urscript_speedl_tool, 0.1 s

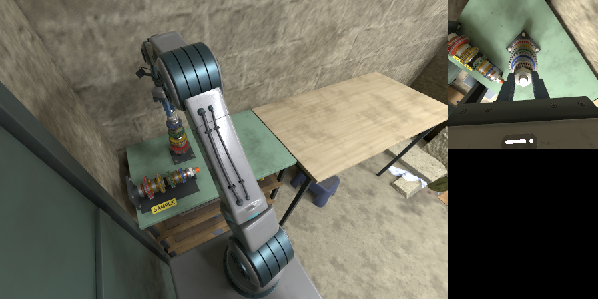R -218 471 619, 0 100 0, 23 0 97, 29. Camera 746, 0 75 66, 100 0 0

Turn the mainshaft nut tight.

speedl(in_tool([0.000, 0.000, 0.000, 0.00, -0.01, 0.05]), a=5)
rq_move(150)
